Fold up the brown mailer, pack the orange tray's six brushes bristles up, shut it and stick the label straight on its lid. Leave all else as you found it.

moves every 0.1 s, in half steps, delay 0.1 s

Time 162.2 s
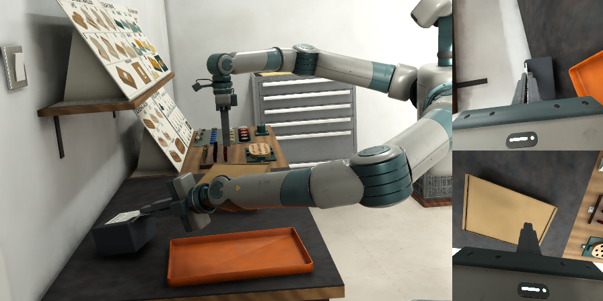C513 R493592664500600500502500600000e568528707 L440606553420529552528595490004e566569476

L519526497
L516526498
L513526499
hold
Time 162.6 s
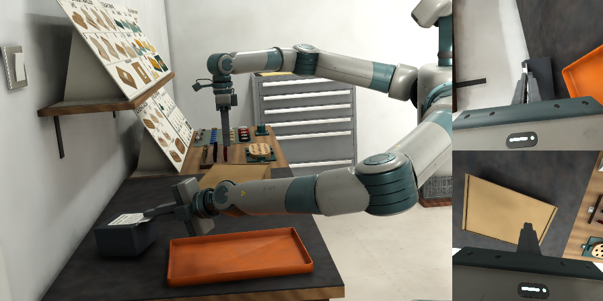C513 R494592664500600500502500600000e568529707 L442609553419528552528596490005e569573475

hold
hold
hold
L505514502
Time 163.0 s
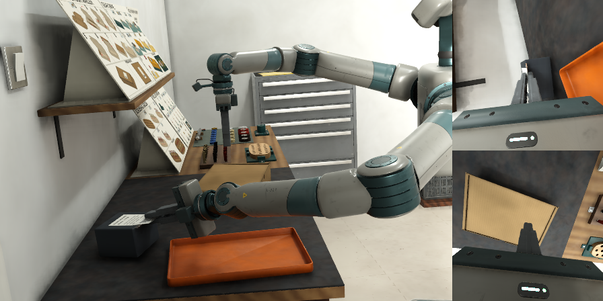C513 R494592664500600500502500600000e568529707 L442609553419528552527596490005e569574475

L508514501
L510514502
L512512503
L512510503
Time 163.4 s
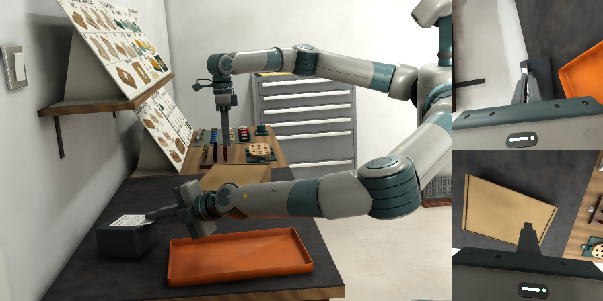C513 R493592664500600500502500600000e568529707 L443610552419529552528596490005e569574474

L512510503
L511508505
L511506505502500496529
L508502506
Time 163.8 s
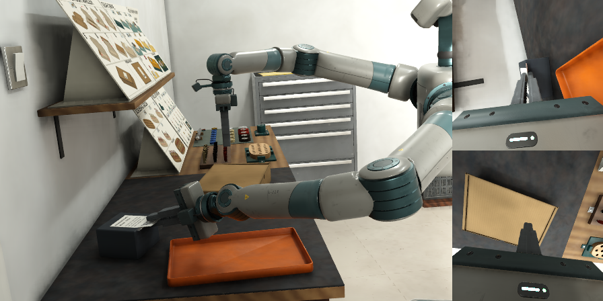C513 R493592664500600500502500600000e568529707 L444611552419529552528595490008e570575474

hold
hold
hold
hold
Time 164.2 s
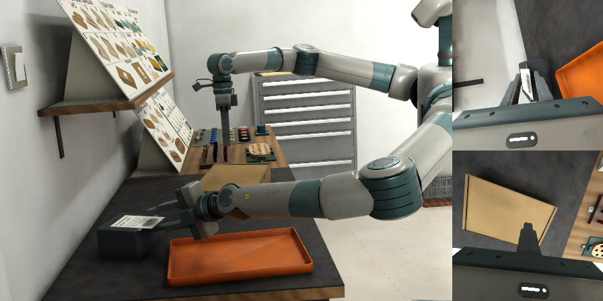C513 R494592664500600500502500600000e568528707 L444611553420530552529595491035e570574474

hold
hold
L506496501500500500505
L519492495
L534488487
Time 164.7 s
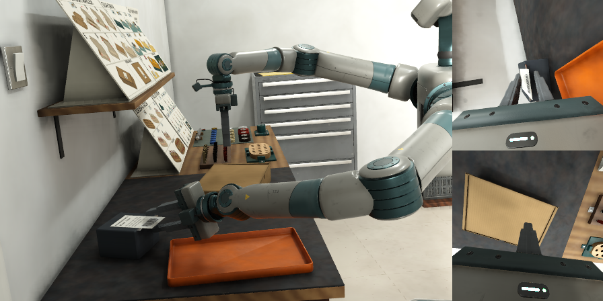C513 R494592664500600500502500600000e568529707 L444611553420530552530595491037e570574474

L545486478
L547482473
L543482471
L538484469
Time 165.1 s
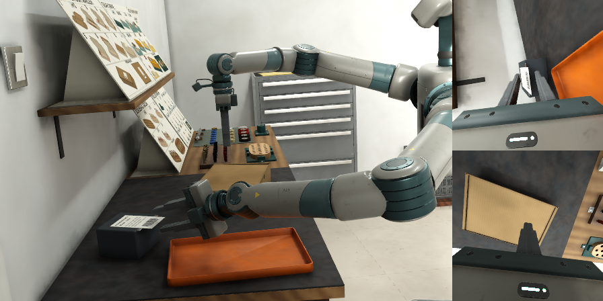C513 R494592664500600500502500600000e568528707 L450609549420530552530595491040e576574470

L526488476
hold
hold
hold
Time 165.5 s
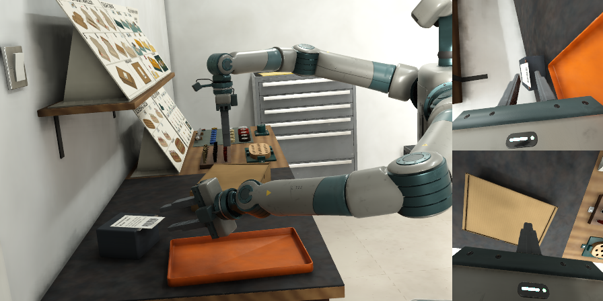C513 R494592664500600500502500600000e568529707 L455607545420530552530595491040e580571466

L477504514498502499490
L453508523
L442508527
L456504520
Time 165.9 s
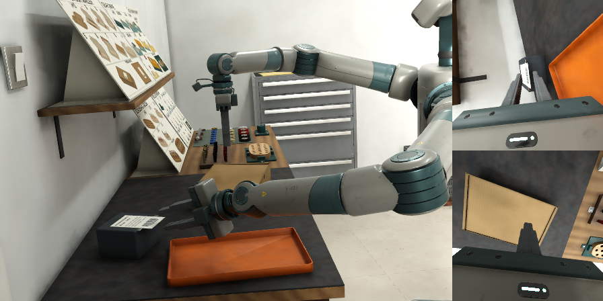C513 R494592664500600500502500600000e568529707 L450609547421530553530595490030e574569470

L476500509
hold
hold
hold
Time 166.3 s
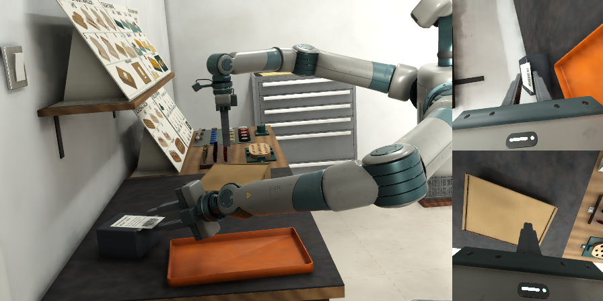C513 R494592664500600500502500600000e568528707 L445609548421530552530595490030e571568472

L503498503500500500470
hold
hold
hold
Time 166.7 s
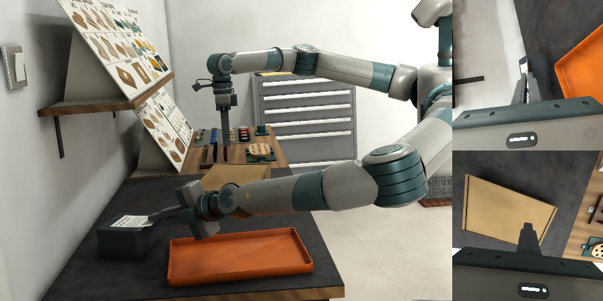C513 R493592664500600500502500600000e568528707 L445609548421530553530595490000e571568472

hold
L505498502
L506492501
L508482501
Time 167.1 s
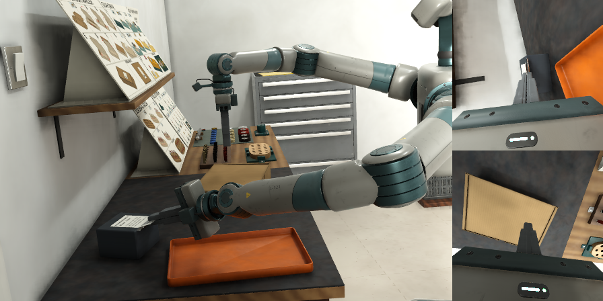C513 R494592664500600500502500600000e568528707 L445609548420530552530595490000e571568472

L509468500
L513452499
L516440498
L523432497
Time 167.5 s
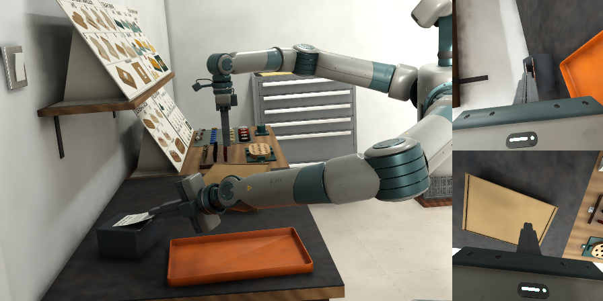C513 R494592664500600500502500600000e568528707 L446604548421530552530595490000e572565471

L528432495
L523448497
hold
hold
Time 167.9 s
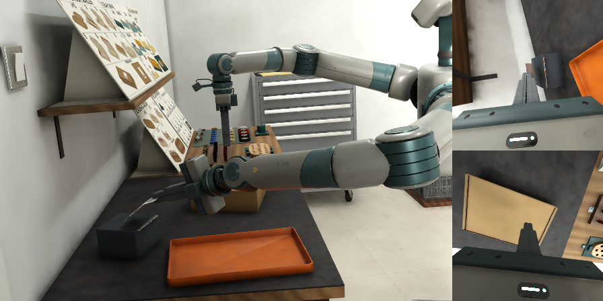C513 R494592664500600500502500600000e568529707 L450594547420531552530595490000e576559468

hold
L516498529
L529498554500498500500
L540498574500496500500
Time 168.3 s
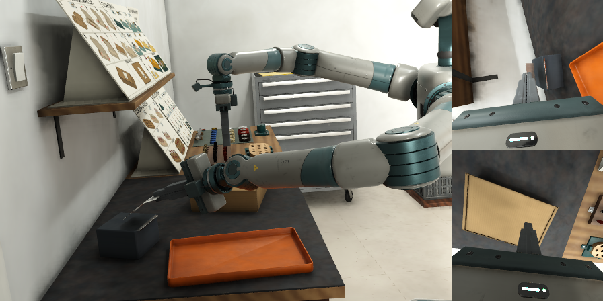C513 R494592664500600500502500600000e568529707 L452594551421531552530595490000e576561468

L544498589500494500500
L550498600502494501500
L556498612502494501500
L559498615502494501500
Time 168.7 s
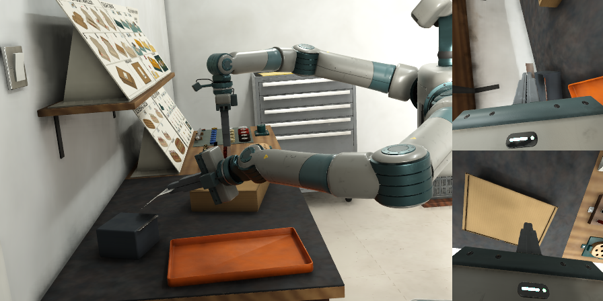C513 R494592664500600500502500600000e568529707 L458594564419531550531595491000e574567470

L560498618499494502500
L560500618499494502500
L560500618
L558500617500494500500
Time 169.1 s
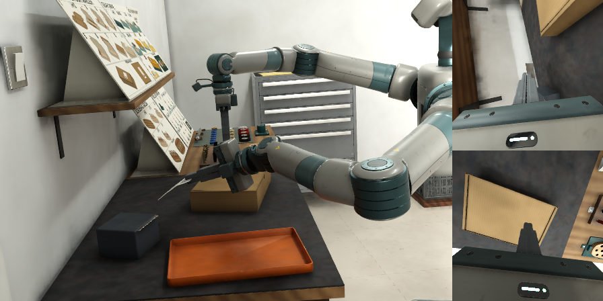C513 R494592664500600500502500600000e568529707 L469594587417530547530595492000e564577480

L559500615e436532581
L561500616500494500500
L563500615
L565502616500496500500
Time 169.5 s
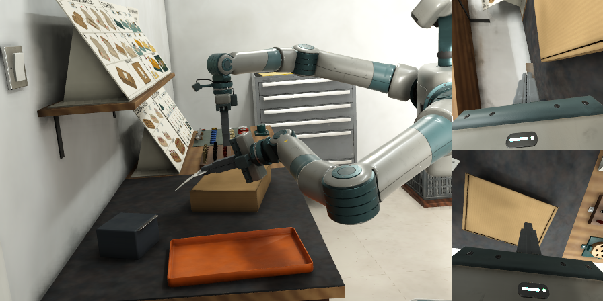C513 R494592664500600500502500600000e568529707 L479595607416530544531595494000e553583494

L568502613
L574504611e449532615
R503500499 L575504609e454526615
R499502497 L573506606e460528620
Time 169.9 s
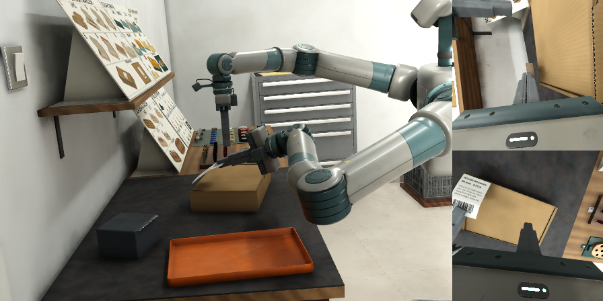C513 R493592664500600500502500600000e568528707 L489595624415530543531595494000e546588508

R492510488 L569510598
R481520474 L563516586
R465536454500498500500 L553526569
R455550439 L542532553
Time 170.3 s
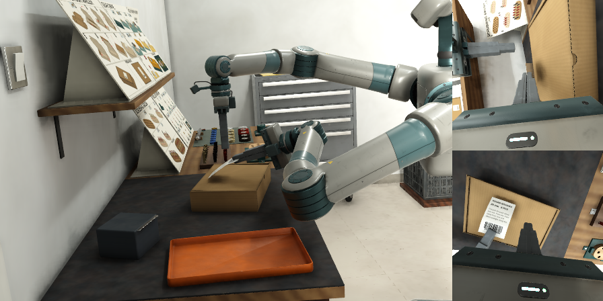C513 R490595661500600500502500600000e565531701 L501598642415530543531595494000e539594532

R463542449 L530540531
R481524470499498502500 L520542513
L516540503
L515538500e511522494
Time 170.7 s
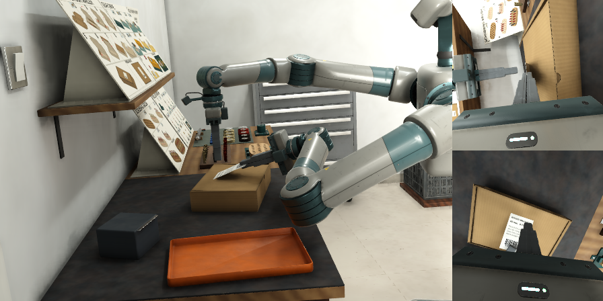C513 R485601654501600500501500600000e562536692 L505605645415530543531595494000e540599536

L510528498
R502498501 L505516498
hold
hold
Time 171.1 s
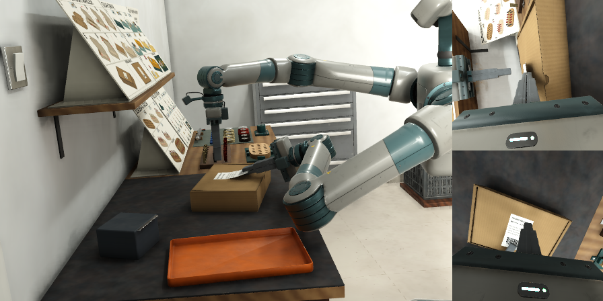C513 R485601654500600499501501600000e562536692 L506609645415530543531595494000e542602535

hold
hold
hold
R504496500 L503498499
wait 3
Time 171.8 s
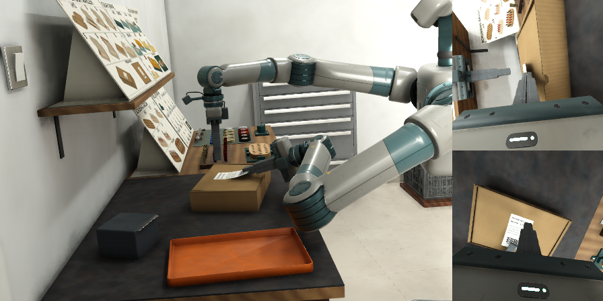C513 R485600654500600499501501600000e562536693 L506609645415530543531595494000e542602535

R504516491 L501498498
R504536480e495518487
R507552470 L499498497
R507554470500502500500
R505550478 L497498497
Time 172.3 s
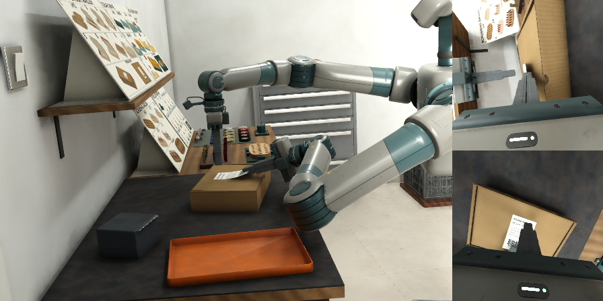C513 R486605651500600499501501600000e562538692 L506609645415530544531595494000e542602535

R504544491 L499498497
R503530497
R502516501 L501496498500500500510
L501496498500500500509
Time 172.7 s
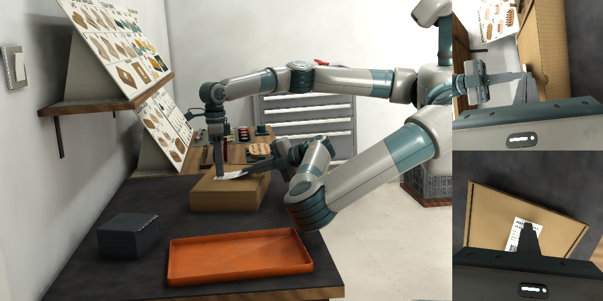C513 R486613649500600499502501600000e561542691 L506609645415530544531595494000e542602534

hold
hold
L504496502
L519496497
